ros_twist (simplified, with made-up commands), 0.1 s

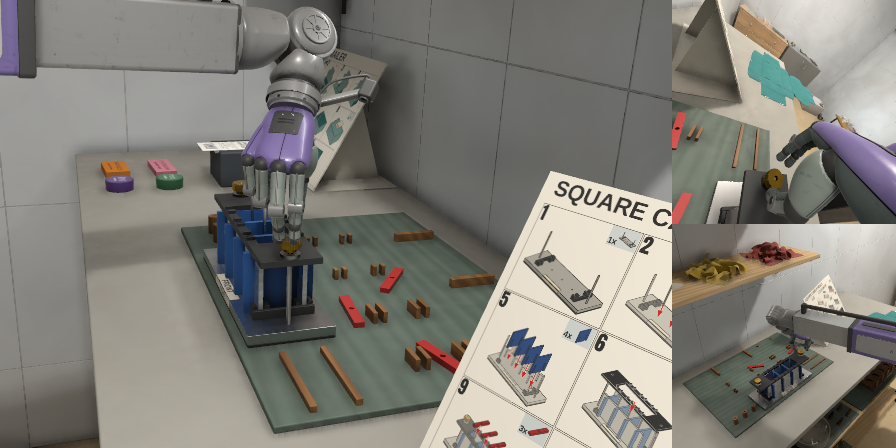R 670 -48 952, -1 -1 -100, -57 -82 2, 36, tips 15 21 122, 23 72 123, 7 73 123, -8 31 78, -18 31 69. Base. Camera 343 -800 1229, 43 84 -32, 90 -44 4

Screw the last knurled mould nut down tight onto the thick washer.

twist: {linear: {x: 0.000, y: 0.000, z: 0.000}, angular: {x: 0.00, y: 0.00, z: 0.00}}
gripper: {position: 0.036}
thumb: {thumb_x: 0.000, thumb_y: 0.014, thumb_z: 0.000}
index: {index_x: 0.000, index_y: 0.000, index_z: 0.000}
middle: {middle_x: -0.005, middle_y: -0.010, middle_z: 0.000}
ring: {ring_x: 0.000, ring_y: 0.000, ring_z: 0.000}
little: {little_x: 0.000, little_y: 0.000, little_z: 0.000}
cmd_vel: {linear: {x: 0.000, y: 0.000}, angular: {z: 0.00}}
